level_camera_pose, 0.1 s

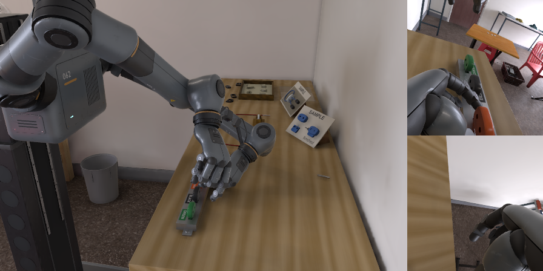R -7 439 709, -40 90 -14, 51 9 -86, 35, tips 17 11 124, 27 81 125, 6 44 75, -13 40 67. L -5 553 926, -83 53 13, 8 -12 99, 26, tips 16 -17 123, 26 -73 125, 6 -45 63, -14 -42 56. Base. Camera 592, -1 40 91, 100 2 0
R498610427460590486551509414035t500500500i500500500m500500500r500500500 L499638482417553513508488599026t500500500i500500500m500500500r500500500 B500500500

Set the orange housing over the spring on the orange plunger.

R498610427460590486551509414028t530518499i501515499m500500515r500499507 L499638482417554513508488599010t502485498i499513497
